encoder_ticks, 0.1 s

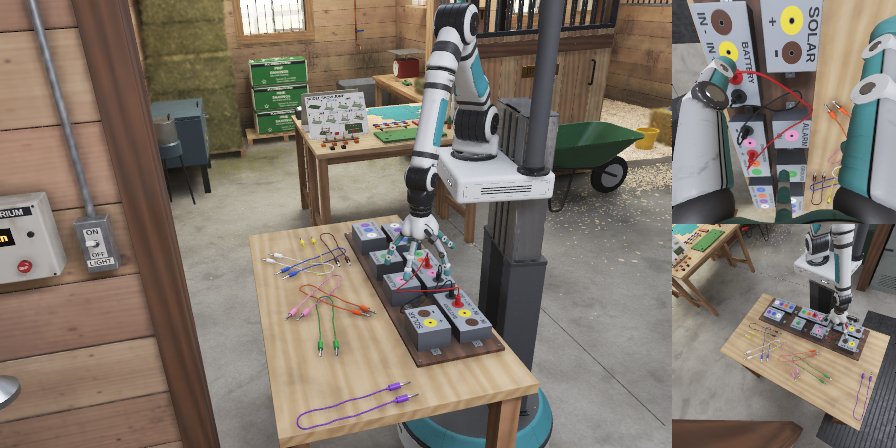R joints -53 26 132 0 22 98, 286 305 183, 0 0 -100, 71 -71 0, 158, tips 0 -90 146, 113 -37 129, 53 72 146, -53 72 146, -113 -36 129. Torso joints 882. Base. Camera 521 1545 891, 0 -91 -42, -100 3 -5
1441,2346,3551,2049,2295,3166,158,0,-90,146,113,-37,129,53,72,146,-53,72,146,-113,-36,129,882,0,0,2048

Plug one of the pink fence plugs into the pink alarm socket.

1454,2340,3544,2049,2308,3149,158,0,-88,146,113,-37,129,52,71,146,-52,71,146,-113,-36,129,882,0,0,2048
